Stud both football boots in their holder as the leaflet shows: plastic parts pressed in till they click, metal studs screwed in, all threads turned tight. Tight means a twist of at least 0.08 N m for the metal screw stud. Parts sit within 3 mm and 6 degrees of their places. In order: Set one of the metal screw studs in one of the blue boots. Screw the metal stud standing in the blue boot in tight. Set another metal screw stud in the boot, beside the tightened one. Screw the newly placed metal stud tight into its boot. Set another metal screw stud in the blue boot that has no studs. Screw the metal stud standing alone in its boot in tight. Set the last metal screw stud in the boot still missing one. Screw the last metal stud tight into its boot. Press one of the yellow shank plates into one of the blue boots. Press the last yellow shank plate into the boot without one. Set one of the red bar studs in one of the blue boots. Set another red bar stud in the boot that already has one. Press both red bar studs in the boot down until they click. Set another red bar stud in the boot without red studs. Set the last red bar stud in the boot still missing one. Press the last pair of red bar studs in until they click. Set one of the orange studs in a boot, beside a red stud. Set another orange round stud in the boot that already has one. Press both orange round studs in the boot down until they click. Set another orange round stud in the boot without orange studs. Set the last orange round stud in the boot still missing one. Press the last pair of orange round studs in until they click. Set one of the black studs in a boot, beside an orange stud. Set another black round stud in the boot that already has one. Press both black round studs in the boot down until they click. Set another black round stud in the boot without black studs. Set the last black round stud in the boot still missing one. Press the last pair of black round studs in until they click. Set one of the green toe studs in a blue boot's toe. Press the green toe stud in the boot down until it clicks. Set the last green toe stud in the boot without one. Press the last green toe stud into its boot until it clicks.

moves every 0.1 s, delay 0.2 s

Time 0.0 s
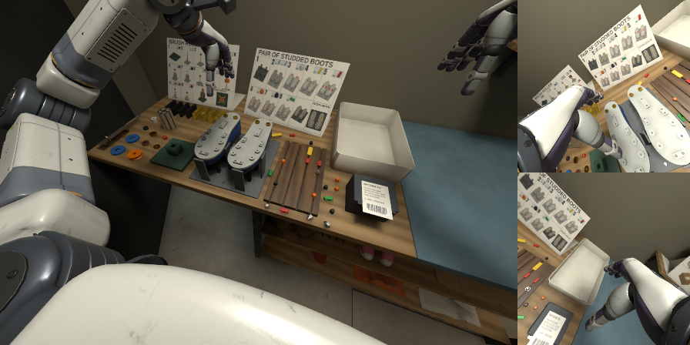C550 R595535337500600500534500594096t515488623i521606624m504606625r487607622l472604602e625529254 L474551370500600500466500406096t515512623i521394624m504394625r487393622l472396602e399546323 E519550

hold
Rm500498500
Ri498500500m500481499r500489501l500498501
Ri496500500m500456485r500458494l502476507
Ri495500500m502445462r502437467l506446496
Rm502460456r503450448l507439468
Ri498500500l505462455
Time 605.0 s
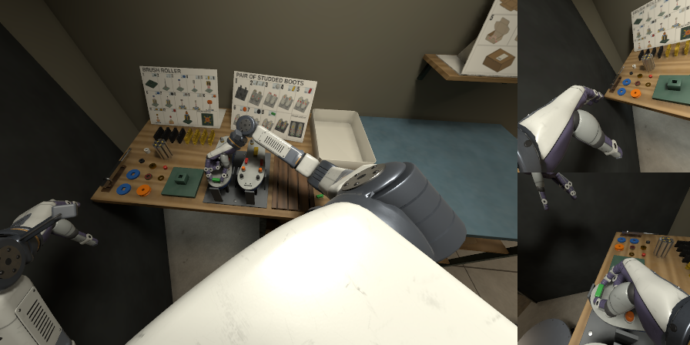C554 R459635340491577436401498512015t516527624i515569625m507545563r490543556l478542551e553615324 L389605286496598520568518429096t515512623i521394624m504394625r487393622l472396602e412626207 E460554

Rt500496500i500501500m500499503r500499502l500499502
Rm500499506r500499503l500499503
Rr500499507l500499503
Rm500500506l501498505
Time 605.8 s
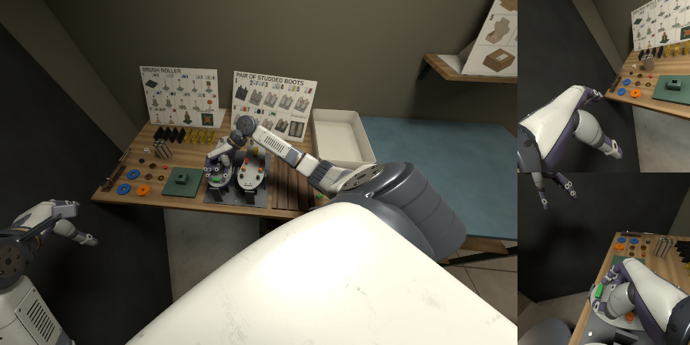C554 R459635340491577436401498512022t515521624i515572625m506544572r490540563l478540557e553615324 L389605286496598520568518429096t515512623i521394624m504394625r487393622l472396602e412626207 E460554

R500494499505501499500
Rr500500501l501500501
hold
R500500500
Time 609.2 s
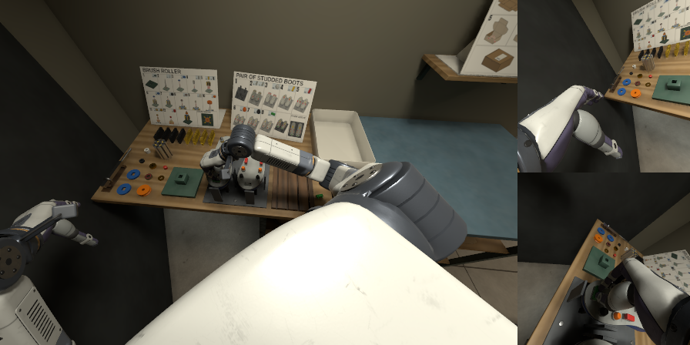C554 R458632339495600502403495523000t515538624i516555626m506544574r490540567l478539560e561613324 L389605286496598520568518429096t515512623i521394624m504394625r487393622l472396602e411626207 E460554

Rt499501501
hold
R500510500i499501499
R499508501499500499500
R499504501
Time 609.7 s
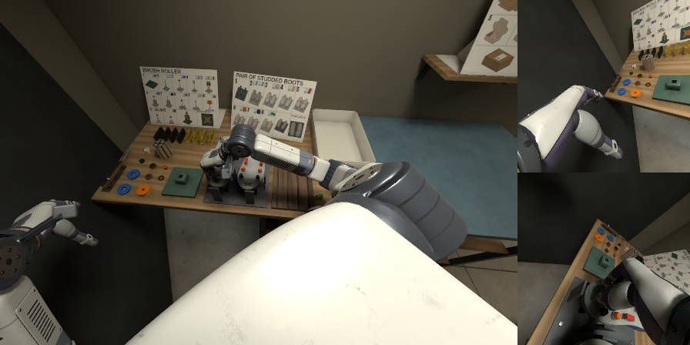C554 R459632339496600502403495523000t515539625i516556626m506544574r490540567l478539560e561612324 L389605286496598520568518429096t515512623i521394624m504394625r487393622l472396602e411626207 E460554

R499501501t500499500i500500501
R499497501
R500491501
R500489500
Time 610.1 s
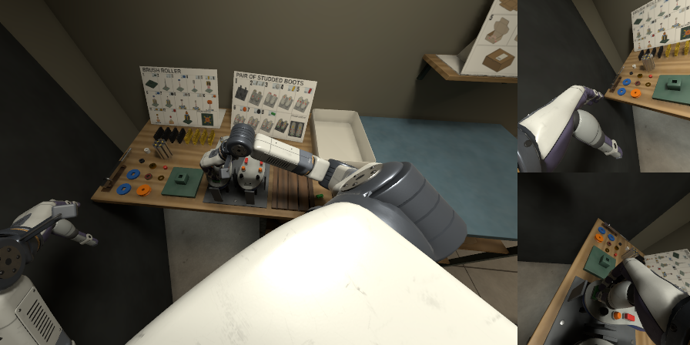C554 R459632338497600501403497523000t515539625i516556625m506544574r490540567l478539560e561612324 L389605286496598520568518429096t515512623i521394624m504394625r487393622l472396602e412626207 E460554

hold
R500498499
hold
hold
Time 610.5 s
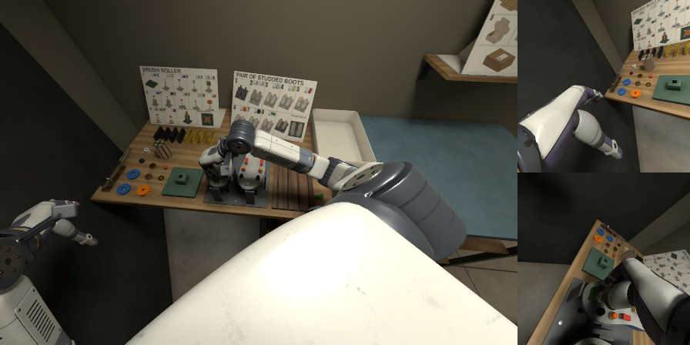C554 R459629339497600501403496523000t515538625i516556626m506544574r490540567l478539560e560611325 L389605286496598520568518429096t515512623i521394624m504394625r487393622l472396602e412626207 E460554

R510493502t500495500i499504500
R524486503t500488500i499512500
R543487504e543483496
R557495504500501500500e561476488
R565503504500503500500e571468481
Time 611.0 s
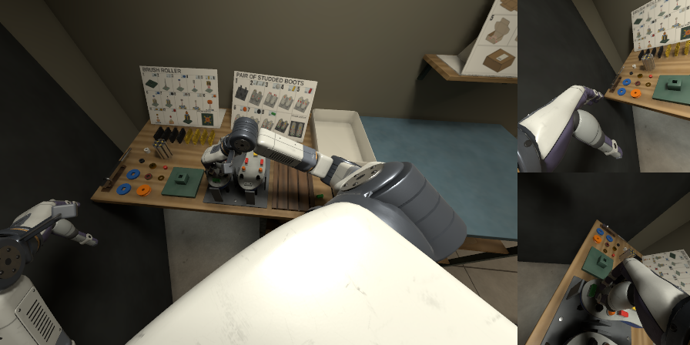C554 R463626339496600501403496523003t515534625i516560626m506544574r490540567l478539560e565609325 L389605286496598520568518429096t515512623i521394624m504394625r487393622l472396602e412626207 E460554

R565507504501507499500e573455479
R557509503501509499500
R549509502501510499500e547472467
R547511500501511499500e532502449
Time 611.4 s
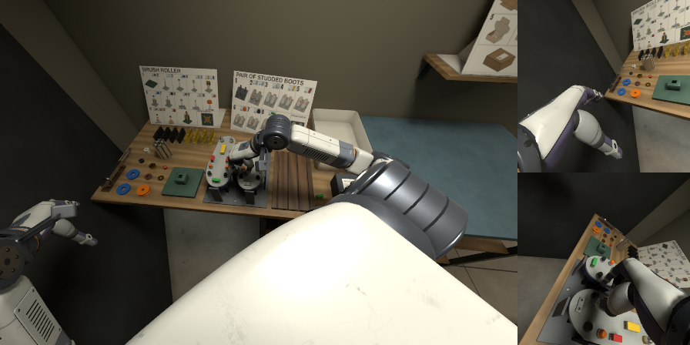C554 R486626340496600502404496527014t515527625i515567626m506544574r490540567l478539560e590597319 L389605286496598520568518429096t515512623i521394624m504394625r487393622l472396602e411626207 E460554

R553515500502514498500e528514434
R561518500502518497500e526512424
R565520500502521497500
R566522499502522497500
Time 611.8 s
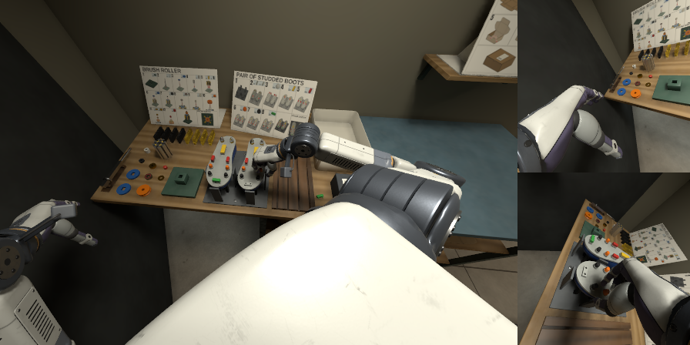C554 R506630341497600504409496541014t515527625i515567626m506544574r490540567l478539560e606593300 L389605286496598520568518429096t515512623i521394624m504394625r487393622l472396602e412626206 E460554

R564524498502523496500
R563526497502525495500e491512421
R561527496502528495500e477521423
R559530494502530495500
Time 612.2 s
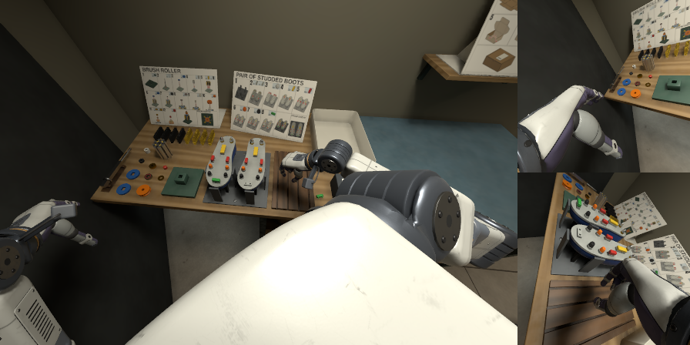C554 R531638341502600507424497565014t515526625i515567626m506544574r490540567l478539560e611594270 L389605286496598520568518429096t515512623i521394624m504394625r487393622l472396602e412626207 E460554

R556533493502532495500
R551534493501533495500
R537530493500528496500e467520468
R521522495500520497500e475516483
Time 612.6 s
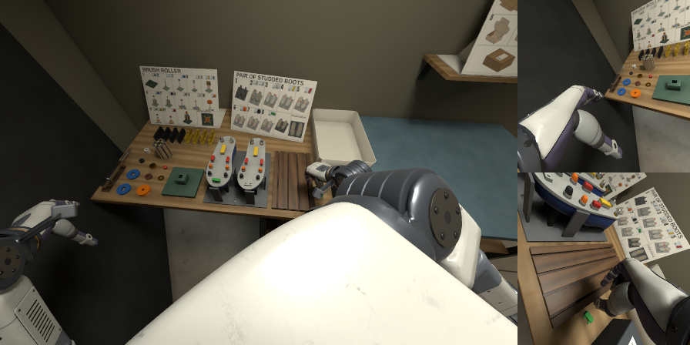C554 R557650338512599507460499592014t515526625i515567626m506544574r490540567l478539560e598603239 L389605286496598520568518429096t515512623i521394624m504394625r487393622l472396602e412626207 E460554

R508513497500511498500
hold
hold
hold
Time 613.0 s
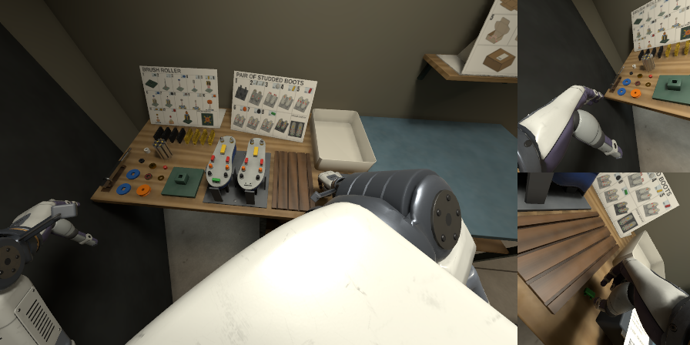C554 R566657336517599503483500598014t515526625i515567626m506544574r490540567l478539560e592607234 L389605286496598520568518429096t515512623i521394624m504394625r487393622l472396602e412626207 E460554

R499509499
R499517499
R500520499
R500517500
